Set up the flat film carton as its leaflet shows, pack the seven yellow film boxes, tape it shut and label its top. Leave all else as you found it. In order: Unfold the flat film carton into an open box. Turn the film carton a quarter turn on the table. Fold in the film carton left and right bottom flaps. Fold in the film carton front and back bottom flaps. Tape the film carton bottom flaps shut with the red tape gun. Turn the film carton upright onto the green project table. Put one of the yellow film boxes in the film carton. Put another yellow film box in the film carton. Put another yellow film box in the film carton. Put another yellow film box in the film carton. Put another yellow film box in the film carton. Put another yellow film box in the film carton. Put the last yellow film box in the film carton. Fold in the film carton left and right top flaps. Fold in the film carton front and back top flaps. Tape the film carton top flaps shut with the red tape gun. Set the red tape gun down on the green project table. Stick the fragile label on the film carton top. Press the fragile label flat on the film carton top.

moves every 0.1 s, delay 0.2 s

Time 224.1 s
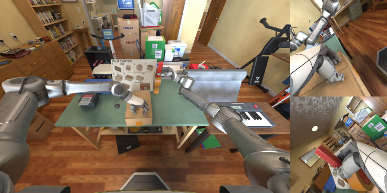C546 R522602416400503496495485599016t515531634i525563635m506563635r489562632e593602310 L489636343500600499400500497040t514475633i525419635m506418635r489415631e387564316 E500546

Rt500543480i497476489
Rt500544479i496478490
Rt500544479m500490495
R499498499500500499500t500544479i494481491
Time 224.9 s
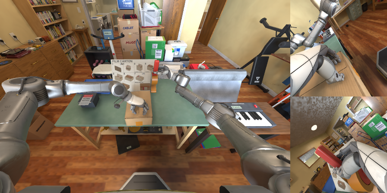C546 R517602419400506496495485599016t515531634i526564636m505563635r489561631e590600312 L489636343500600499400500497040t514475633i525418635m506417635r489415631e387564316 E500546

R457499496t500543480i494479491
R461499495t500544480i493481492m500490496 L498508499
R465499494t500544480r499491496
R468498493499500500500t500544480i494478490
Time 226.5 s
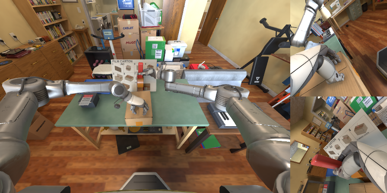C546 R489600411401510493496531595018t515528635i523559634m508566636r490572633e595575322 L489637343500600499400500497041t515474633i525418635m506417635r489415631e387564316 E500546

R496479494t501546479i496488495m498486494
R496480494498500500500t501546479i494492496e502477505
R496481489500500501500t501546479i495488495r498484494
R496484482503499500500t501546479i496486493
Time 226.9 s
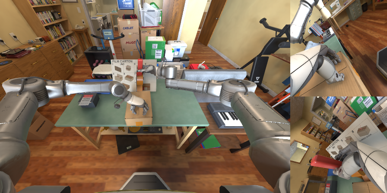C546 R488592409401511493496530595017t515529635i527558634m508566636r490573633e597569323 L489637343500600499400500497041t515474633i525418635m506417635r489415631e387564316 E500546

R496488472508499500500t501545479
R497494465513500501500t501545479r499484494
R499501462516500502500t501545480r499485494
R499503463516499502500t501545480i496486494
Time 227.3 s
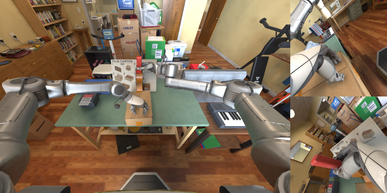C546 R487587402401512494496518598017t515529635i526559634m508566636r490573632e602579317 L489637343500600499400500497041t515474633i525418635m506417635r489415631e387564317 E500546

R498504464516499502500t501545480r499486495
R498505466516499502500t501545480r499487495
R498505468513500502500t501545480i497484493
R499504470509500501500t501545480
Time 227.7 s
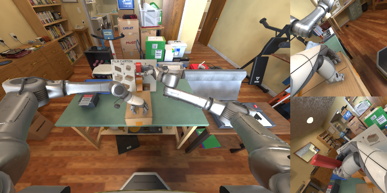C546 R487587388401512497496490599017t515529635i525560634m507566636r490573632e602601306 L489637343500600499400500497041t515474633i525418635m506417635r489415631e387564317 E500546

R499504472505500501500t501544480i497483492
R500505475502499501500t501544480r499490496
R500504478501499501500t501544480
R500504482501500500500t501544480i498482492
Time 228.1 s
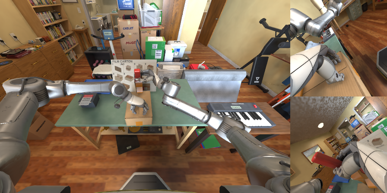C546 R486588377401511499496475597017t515530634i524560635m507566636r489571631e601612297 L489637344500600499400500497041t515474633i525418635m506417635r489415631e387565317 E500546

R499503490t501544480
Rt501544480i497483492
Rt501545480i495486494
Rt501544480
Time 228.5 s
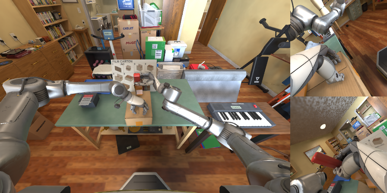C546 R486589371401510499496473596016t515530634i527559634m507565636r488571630e602615294 L489637344500600499400500497041t515474633i525418635m506417635r489415631e387565317 E500546

Rt501544480i496484493 L498507499
Rt501544480i497482492 L495501499t498508501i500497501m500498501r500499500
R500502499t501544480 L490493499t498512501i500494501m500495501r500496500
R500502495499500500500t501544480m499486494 L475488499t498511500i500494500m500494500r500494500
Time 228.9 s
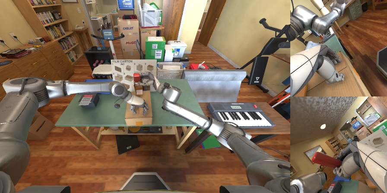C546 R486589371401510499496473596017t515530634i524560635m507566636r488571630e602615294 L489637344500600499400500497041t514475633i525418635m506417635r489415631e387564317 E500546

R501503490500500500500t501544480i496484493 L459485498t499507500i500495500
R501504483501500500500t501544480 L447487498
R501505479502500500500t501544480 L444490502t501496500i500502500m500502500r500502500
R501506478502500500500t501544480i498482492m498485494 L455493520t501494500i500505500m500505500r500505500
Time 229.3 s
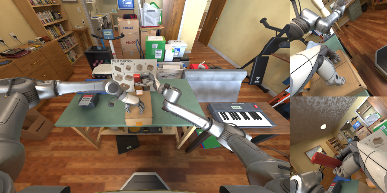C546 R487589368401510499496471596017t515530634i524560635m507566636r488571630e602617290 L477632343500600500400500497061t512488634i525410636m506410635r489410631e375561307 E500546

R501506479502500500500t501544480 L470496539
R502507480502500500500t501544480 L486497556499499501500t500497500i500502500m500501500r500504500
R503507480502500500500t501545480i496485493r500491497 L496498565t501487498i499507499m500503499
R503506478501499500500t501545479 L502497566t500499500i500501500m500501500
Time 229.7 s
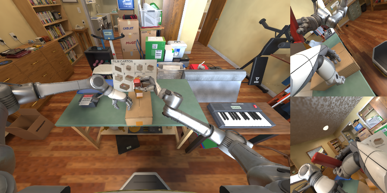C546 R487590360401510500496466594017t515530634i526559635m506566636r488571630e603623284 L460630354501600499400501497052t513483634i525415636m506415635r489414631e373562305 E500546

R502506478501500500500t501545479 L509498559t500503500m500502500
R502506478502500500500t501545479i497484492 L527499543m500500501
R502507478502500500500t501545479 L545502528
R502507478501499500500t501545479m500485493 L555504519
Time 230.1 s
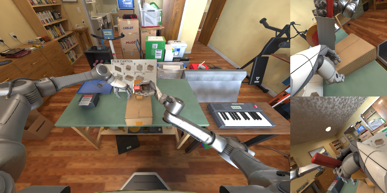C546 R487592351401510500496461592017t515529635i525560634m506566636r489572631e602627276 L461629379500600498400500496048t513481634i525416636m506416635r489416631e388566317 E500546

R502507478501499500500t501545480i497484493 L554506515
R502507479501500501500t501545479 L542512510
R501507479501500500500t501545479 L527516505
R500507479501500500500t501545480 L514518501i500501500
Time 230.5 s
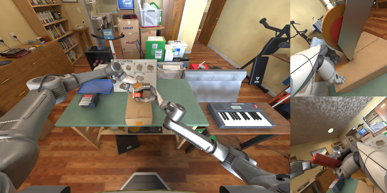C546 R488594342400510500496456589017t515529635i525560634m507566636r489572631e601632267 L481632387500600498400499496050t513482634i525416636m506416636r489416631e406568325 E500546

R500507478501500500500t501545480 L507515499
R501507479501500500500t501545480 L504509498
R501507480501499500500t501545479 Li500498500
R501507484500499500500t501545479 Lt500499500
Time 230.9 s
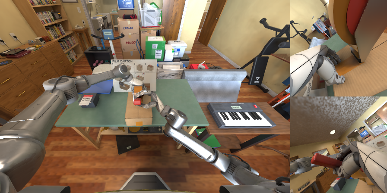C546 R488596334400509502497451587017t515529635i525560634m507566636r489572631e601635259 L487637389500600499400500496049t513483634i525418635m506418635r489416631e410571327 E500546

R501507488499500500500t501545479 Lt500498500i500496500
R501504493t501545479 Lt500497500i500496501m501497501
Rt501545479 Li500495501m501496501
Rt501545479m499484493 Li500495501
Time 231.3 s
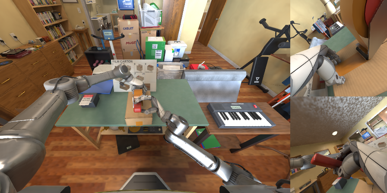C546 R489598329400509502497447585017t515529635i525559634m507566636r489573631e600637253 L487637389500600499400500496049t513484634i525419635m506418635r489416631e410571327 E500546

Rt501545479 Lt501496500i500494501
R500503498498500500500t501545479 Lm500496502
R500507488500501500500t501545479 Li500494501
R500511475503501500500t501545479 Li500493501
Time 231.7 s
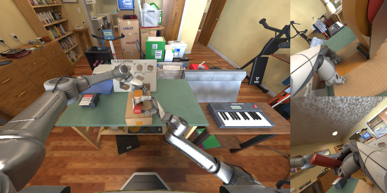C546 R489598328400509502496447585017t515529635i525560634m508566636r489572631e600638253 L487637389500600499400500496049t513483634i525418635m507417635r489416631e410571327 E500546

R501516462506501500500t501545479
R502521455509501501500t501545480 Lt501496501m500496502
R502526454511501501500t501545480
R502529457513500500500t501545479i498485493 Li500493500m500495501
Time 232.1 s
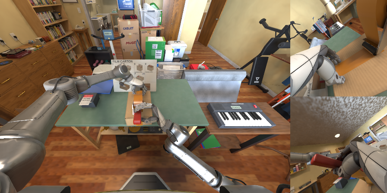C546 R489604314400509504498437577017t515529635i525559634m508566636r489573631e595642234 L487636389500600499400500496050t513483634i525417636m507417635r489416631e410572327 E500546

R502532461514500500500t501545479e477500446 Lt501496500
R502535466515499501500t502545479i497486494e477499455
R501537470516499501500t502546479i496488495 Li500498500
R501538473517499500500t502546479 Lt501496499i501499500
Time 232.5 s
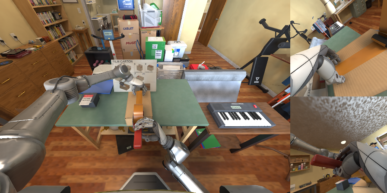C546 R489615299400507507499420560017t515529635i527558634m508566636r489573631e584643211 L487636390499600499400499496052t513482635i525413635m507417635r489416631e410571328 E500546

R501539475517499500500t502545479m498483492
R501540478516499500500t502545479 Li501500500
R501540481516499500500t502545479 Li500501501
R501540485516500500500t502545479 Lt501495500m500499501
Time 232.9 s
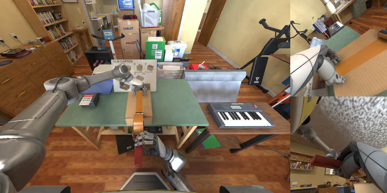C546 R490630288400504509499406534017t515529635i526559634m508566636r489574631e579642205 L487636390500600499400500496052t513483634i525413635m507417635r489416631e410571328 E500546

R500540488516500500500t502545479 Lt501491499i500504500m500501500
R499539491516499500500t502546479 Lt501488498i500506499m500503499
R498538496517499499500t502546479 Lt501490499
R498536502517499499500t503546479 Lt500494500i500504500m500501500
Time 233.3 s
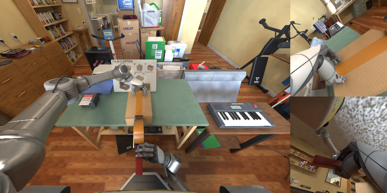C546 R489646283400500510501400507017t515529635i526559634m508566636r489573631e576644210 L487637390500600499400500495047t514480634i525415635m507417635r489416631e410572328 E500546

R497534506517499499500t503546479e498506537 L499508498500501501500t499501501
R497533509517500499500t503546479e498505541 Lt499503501m500499501
R497531512518500499500t503545479i497487494r500490497e495504542 Li500502500
R497529514518500500500t503545479r500491497e491503542 Lt499504500m500499500
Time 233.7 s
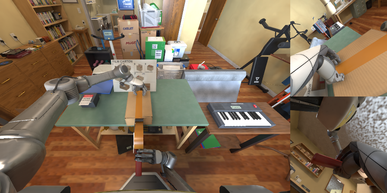C546 R488660284400497509501402480017t515529635i526559634m508565635r489571630e574647224 L488637390500600499400500496041t514475633i524416635m507418635r489416631e411572328 E500546

R496527513516500500500t503545479i496486494e493501541 Lt499505500
R497524512513500499500t503545479e497499539
R498521507508500499500t503546479m498485493e499498531 Lm500498501
R500520504t503545479i497485493e499498523 Lt499505501i500501501
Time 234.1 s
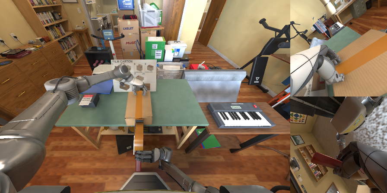C546 R487671288400494508502410457017t515529635i525560634m507565635r489570630e571648240 L488637389501600499400501496042t514476633i524417635m507419634r489416631e410572327 E500546

R500519501t503545479i498484493
R500519501t503545479
R499519501t503545479r500493498
R499517501500500499500t503546479i496487494m499485494
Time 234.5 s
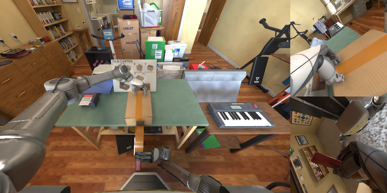C546 R487679289401494508502411455016t515529635i527559634m506565635r489570630e569647248 L488636389501600499400501496043t514477633i524417635m507418635r489416631e410572327 E500546

R500510496t503546479 Li501500500
R501502491501500499500t503546479e506500498
R501491482502500499500t503545479i496485493e523500485
R502480476503500499500t503544479i496483493r500493498
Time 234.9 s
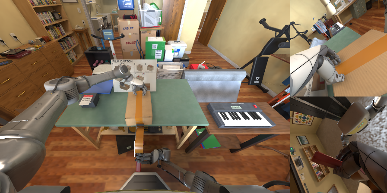C546 R487684287400495508501411454016t515530635i526561635m505565636r489569630e566647249 L488637389501600499400501496043t514476633i524417635m507418635r489416631e410572327 E500546

R503474471503500500500t503544480i496481492
R503471471t503543480i496479491m501487494
R502466474495500501500t502543480r500497500
R501460479487500500500t502543479
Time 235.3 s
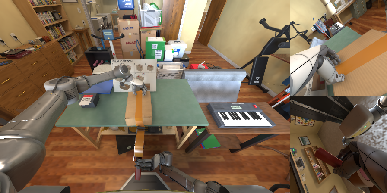C546 R488675276400496508500413451016t515531634i525562635m505564635r488566629e579647237 L488637389501600499400501496043t514476633i524417635m507418635r489416631e410572327 E500546

R501455483480500500500t502543479i497478490m500486493
R501452486476500501500t502543480r501496499
R502450488473500501500t502543480i495480491
R503449492473500501500t503544479i491485493
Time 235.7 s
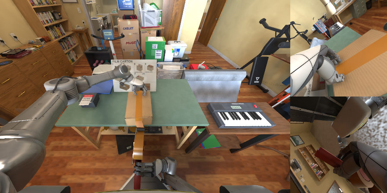C546 R488658269400499509499403476015t515530634i531560635m507564635r489566630e588643220 L488637389501600499400501496043t514476633i524417635m507418635r489416631e410572327 E500546

R506449500473501501500t503544479i492483492
R510451508475501501500t503544479i495478490m499488494
R524461514481501500500t503543480i496475489r499499501
R539473517487501500500t502543479
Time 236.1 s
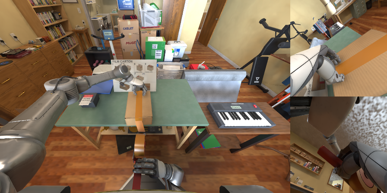C546 R490638269400502508499401515016t515532634i524564636m506563635r489562629e595637206 L488637389501600499400501496043t514476633i524417635m507418635r489416631e410572327 E500546

R552483519492501501500t502543480i499472487m500489495
R556487520495501501500t502543480r500498500
R551491518497500501500t502543480i498473487r500497499
R540493514498500501500t502543480i496475488m499488494
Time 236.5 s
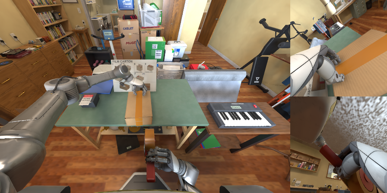C546 R509629276400504508498405531016t515532634i525564636m507563635r488562630e610629204 L488637389501600499400501496043t514476633i524417635m507418635r489416631e410572327 E500546

R522496508t502543480r500496499
R507498503t502544479i494477489
R500499501t502544479i493479490m499489495
Rt503545479i492481491r500495498
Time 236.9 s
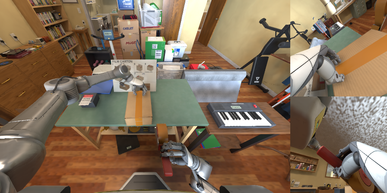C546 R520627280400504508499406534016t515530634i530562635m506562634r488562631e616624205 L488637389501600499400501496043t514477633i524417635m507418635r489416631e410572327 E500546

Rt503545479m500490496
Rt502544479i495475488m500492496
R492501497503500500500t503544479i494476489m500491496r501498499
R480504492505500500500t503545479
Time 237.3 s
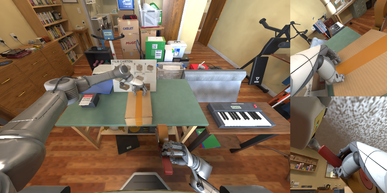C546 R520627280400503508499406534016t515530634i528563635m506562635r488560630e616624205 L488637389501600499400501496043t514477633i524417635m507418635r489416631e410572327 E500546

R466507487508500500500t503544480i495475489
R455509483511500500500t502544480i496473488
R450511481513500500500t502544479i497472487e466522502
R451513481514500499500t502544480e465521504
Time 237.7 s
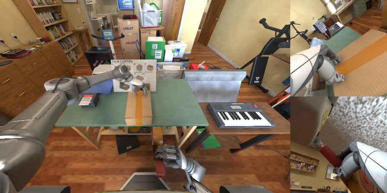C546 R508630275400502509500403525016t515531634i524565636m505562635r489559629e608630205 L488637389501600499400501496043t514477633i524417635m507418635r489416631e410572327 E500546

R459519485517499499500t502544480i495474488m500491496
R473528492522499500500t502544480
R484536498526499500500t502544480
R489539501527500500500t502544480
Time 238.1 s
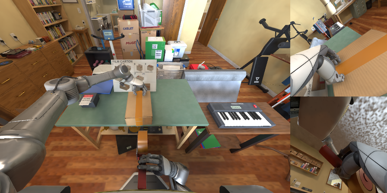C546 R492638270400499509501400503016t515531634i527564636m506562635r489560630e595638209 L488637389501600499400501496043t514476633i525417635m507418635r489416631e410572327 E500546

R490540502528500499500t502544479
R491540504529500499500t502544479
R493538511529499499500t502544479
R496535519528499499500t503544480
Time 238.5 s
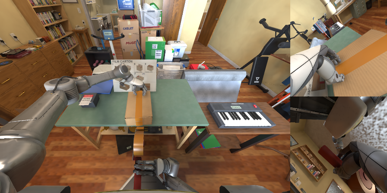C546 R488654270400495509501406466016t515531634i527564636m506562635r489560630e588644222 L488637389501600499400501496043t514476633i525417635m507418635r489416631e410572327 E500546

R498533525527499499500t503544480
R499532528527500499500t503544480
R499528526520500499500t503544479
R499520522t503544479
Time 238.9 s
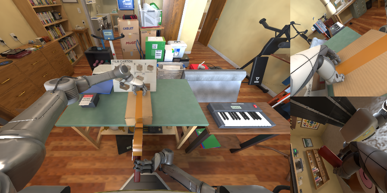C546 R487669279401492506502425434016t515531634i528563636m506562635r489561630e581646241 L488637389501600499400501496043t514476633i525417635m507418635r489416631e410572327 E500546

R499512517497500499500t503544479m500492496
R499505514488500498500t503544479i493474487
R499502511483500498500t503544479
R500501512481500499500t503544480m500491496
